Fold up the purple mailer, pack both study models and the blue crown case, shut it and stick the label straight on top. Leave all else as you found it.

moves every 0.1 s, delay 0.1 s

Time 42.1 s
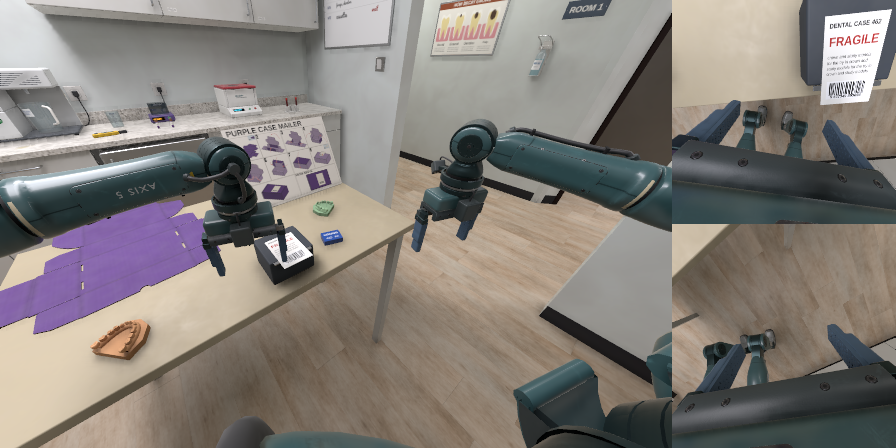C536 R556581346500600500595500532110e613538299 L457586333500600500595500532110e404533281 E481535

hold
E509500
E531502
E563504
E595505
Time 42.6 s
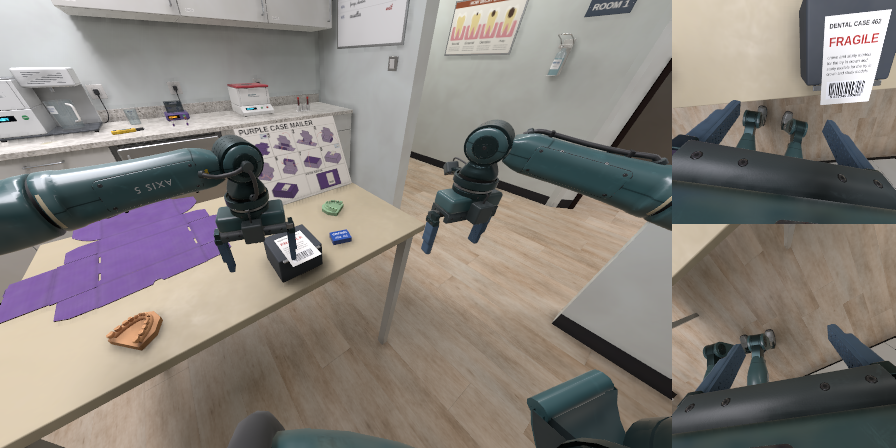C536 R565581341500600500597500525110e618538290 L465586336500600500597500525110e408533288 E485536

E622507
E639508
E643508
E635507
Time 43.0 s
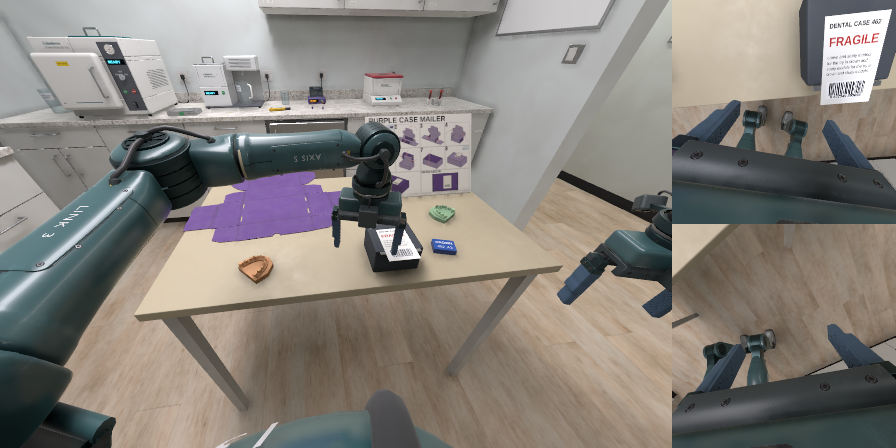C538 R613581293500600500596500473110e633537223 L524585339500600500596500473110e450532326 E515537

E615506
E585505
E549503
hold
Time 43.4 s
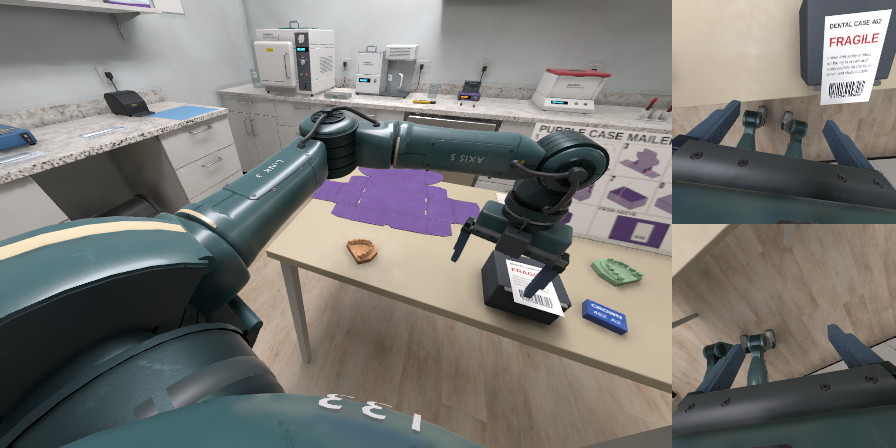C539 R630580234500600500573500432110e615536162 L572585315500600500573500432110e500532338 E543539

hold
hold
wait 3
R500499500 L500499500
R500494500e500494500 L500494500e500494500
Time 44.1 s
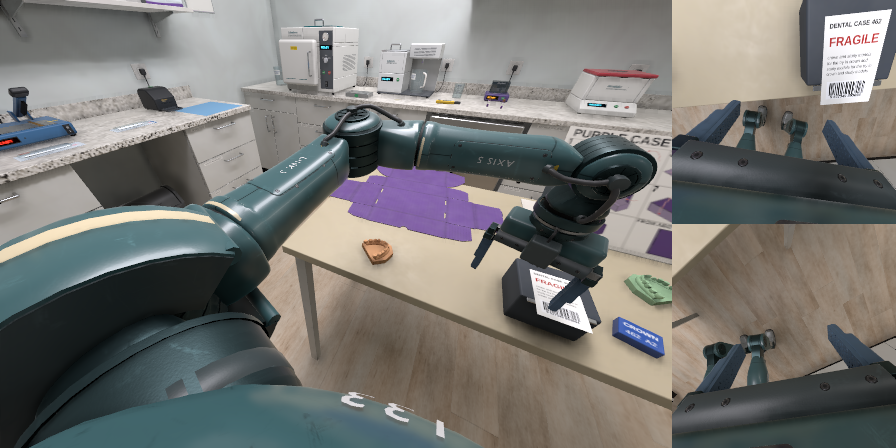C539 R630580228500600500570500428110e612536156 L576585312500600500570500428110e506532338 E546539

R500486500e500486500 L500486500e500486500
R500479500e500480500 L500479500e500480500
R500476500e500479500 L500476500e500478500
R500477500e500478500 L500477500e500478500
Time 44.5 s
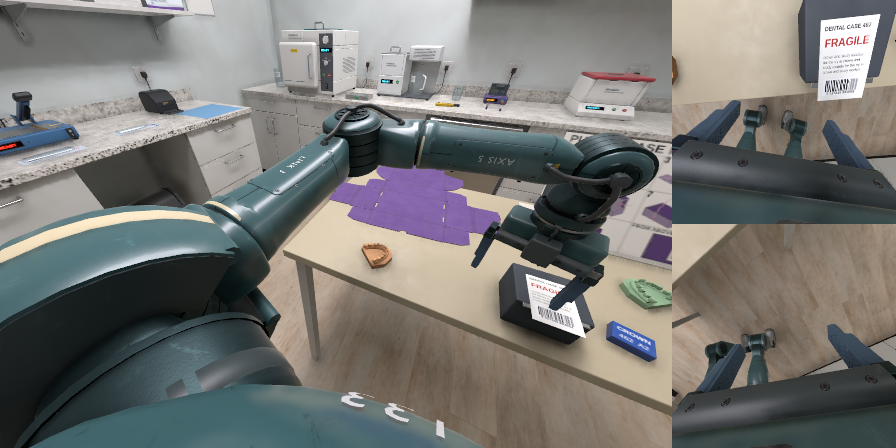C539 R630579228500600500570500428110e612536156 L576584312500600500570500428110e506531338 E546539

R500480500e500478500 L500480500e500479500
R500488500e500484500 L500488500e500485500
hold
hold
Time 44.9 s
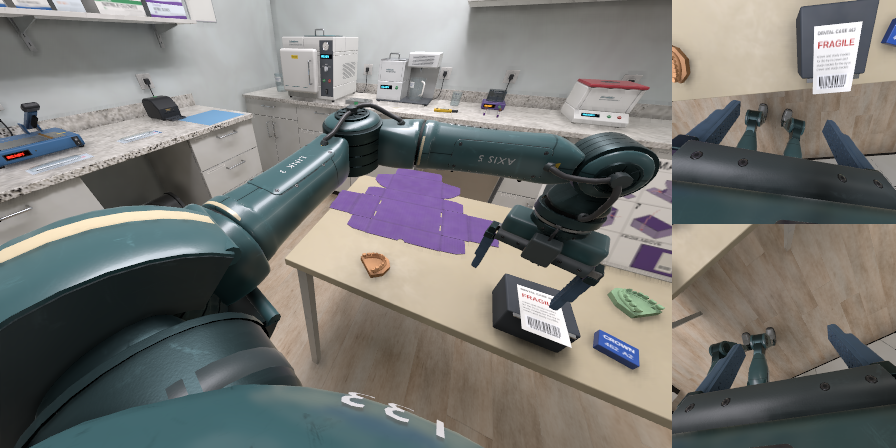C539 R630580228501600500570500428110e612536156 L576584312500600500570500428110e506531338 E546539

hold
hold
hold
hold
B499501499
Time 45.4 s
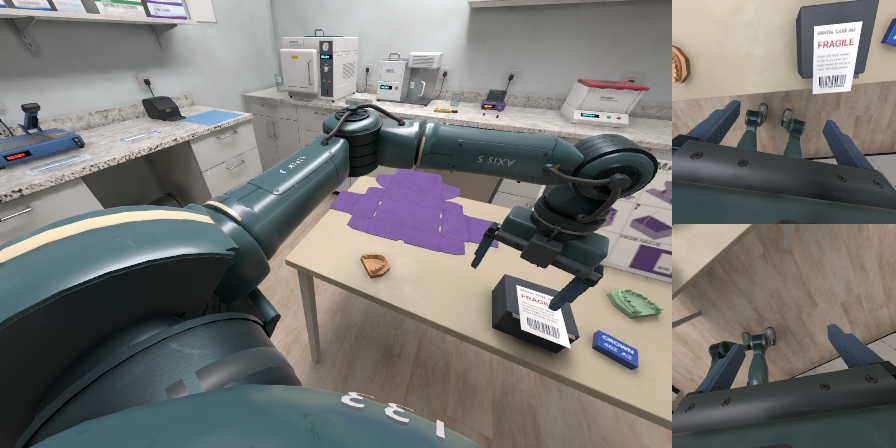C539 R630580228500600500570500428110e612536156 L576585312500600500570500428110e506531338 E546539

B499503497
B498506496
B498508495
B497509494
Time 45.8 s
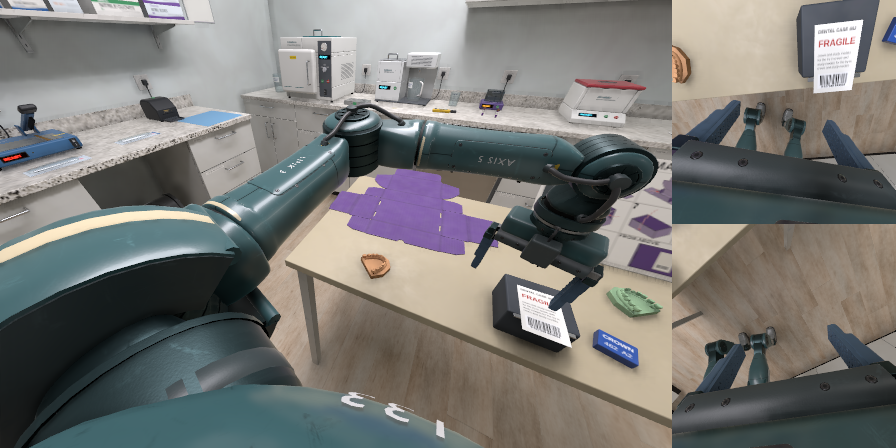C539 R630580228500600500570500428110e612536156 L576585312500600500570500428110e506531337 E546539

B496510492
B496512491
B495514490
B495516488
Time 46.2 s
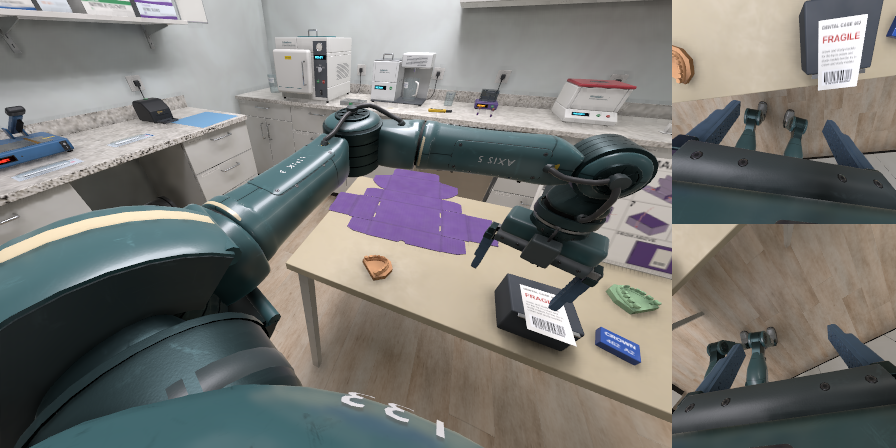C539 R630580228500600500570500428110e613536156 L576585312500600500570500428110e506531337 E546539

B494518487
B494519486
B493521485
B493522483
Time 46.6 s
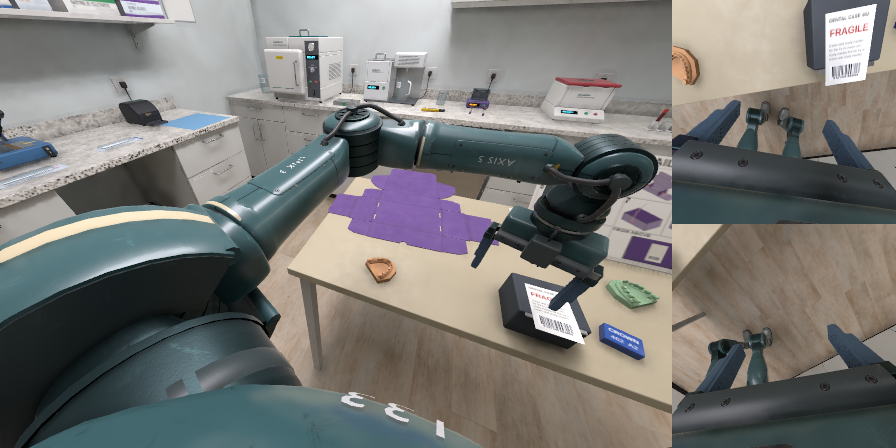C539 R630580228500600500570500428110e613536156 L576585312500600500570500428110e506531337 E546539

B492524482
B491525482
B491526481
B491528479
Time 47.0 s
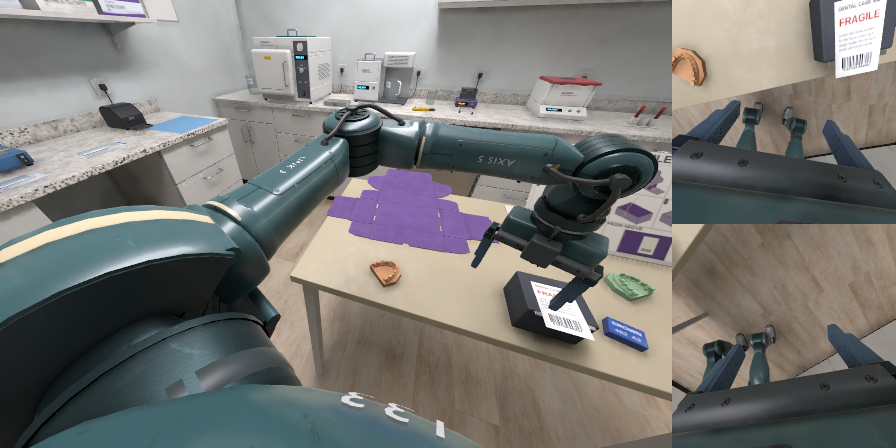C539 R630580228500600500570500428110e614536156 L576585312500600500570500428110e506531337 E546539

B491530478
B490531478
B489532477
B489532476
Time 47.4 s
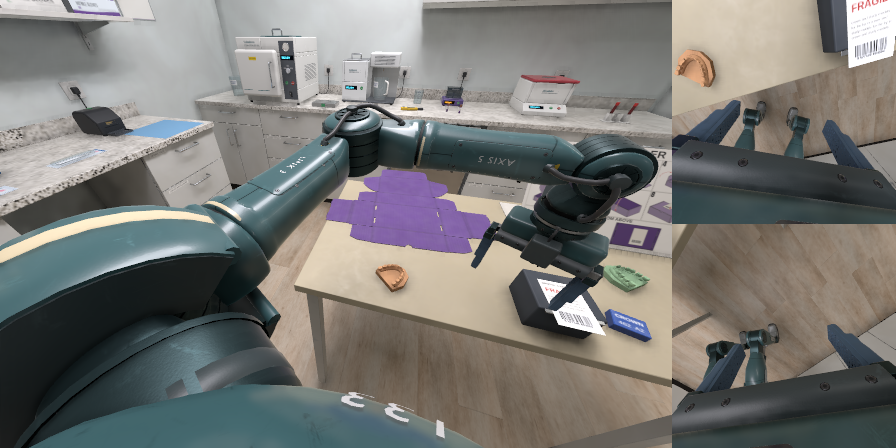C539 R630580228500600500570500428110e614536156 L576585312500600500570500428110e506531337 E546539

B489534475
B489535475
B489536474
B488537472
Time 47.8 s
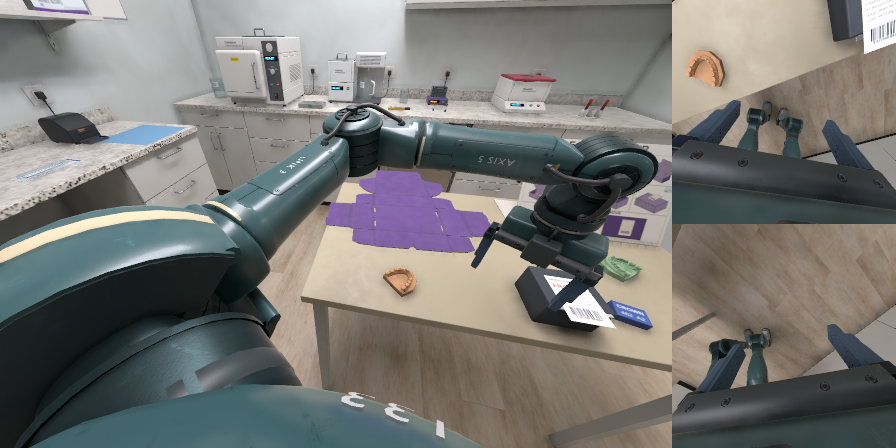C539 R630580228500600500570500428110e614536156 L576585312500600500570500428110e506531337 E546539

B488538472
B488538472
B488539472
B487539471
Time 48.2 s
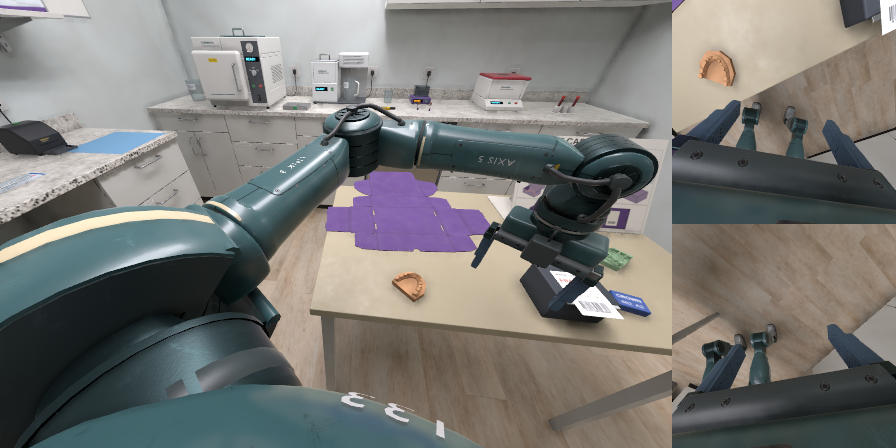C539 R630580228500600500570500428110e615536156 L576585312500600500570500428110e506531337 E546539

B487539471
B487540471
B487541470
B487540470
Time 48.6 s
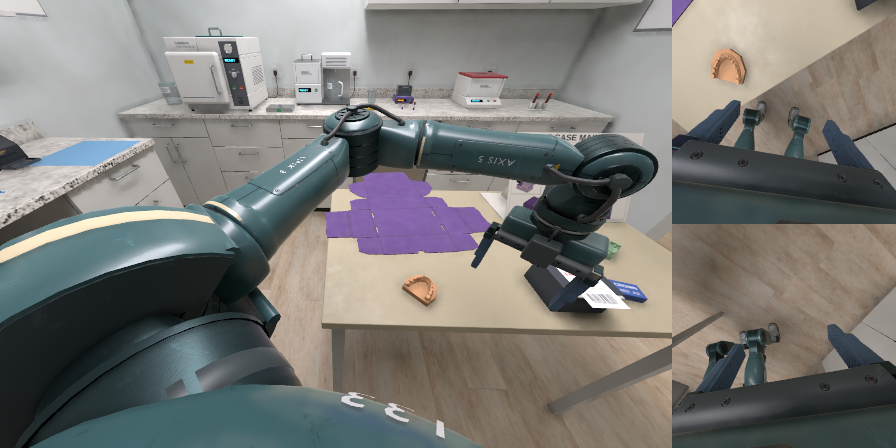C539 R630580228500600500570500428110e615536157 L576585312500600500570500428110e506531337 E546539

B488540470
B488540471
B487540471
B487541470
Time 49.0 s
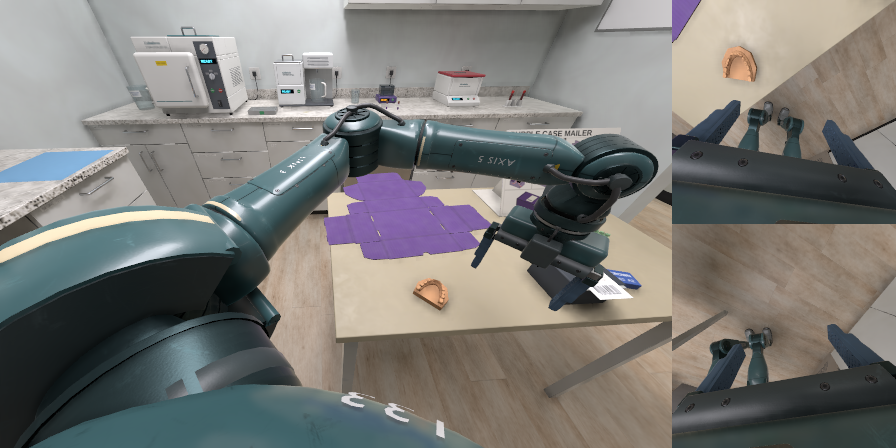C539 R630580228500600500570500428110e615536156 L576585312500600500570500428110e506531337 E546539

B487540471
B487539471
B487539471
B488539472
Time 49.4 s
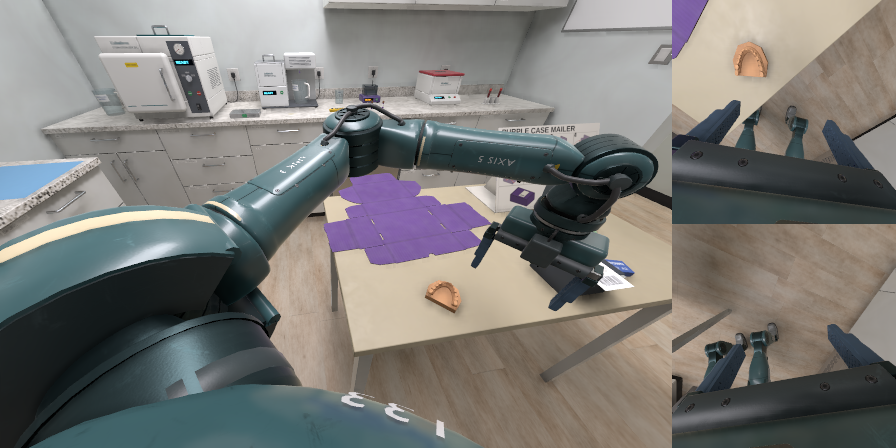C539 R630580228500600500570500428110e615536157 L576585312500600500570500428110e506531337 E546539

B488538473
B488537472
B488537473
B489536474
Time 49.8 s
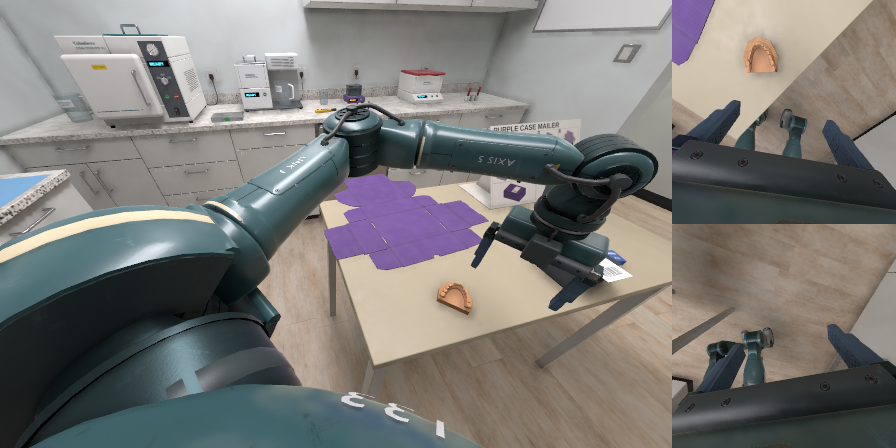C539 R630580228500600500570500428110e614536157 L576585312500600500570500428110e506531337 E546539

B489535475
B489533475
B489533475
B490531477
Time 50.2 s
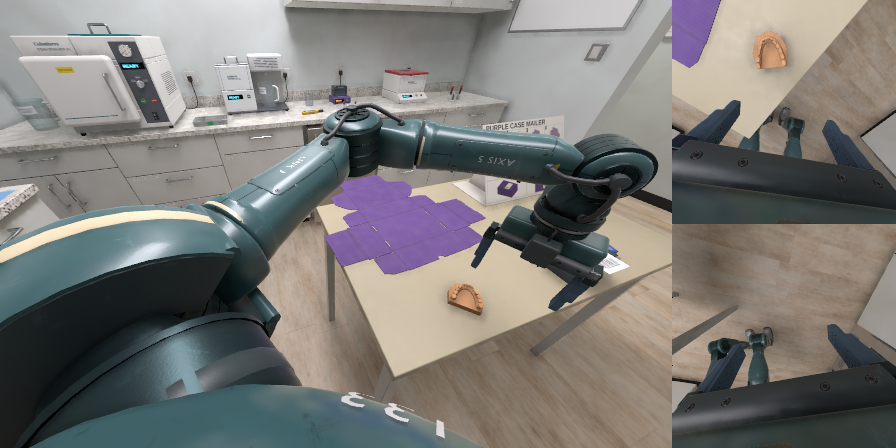C539 R630580228500600500570500428110e614536157 L576585312500600500570500428110e506531337 E546539

B490530478
B490530479
B491528480
B492526480
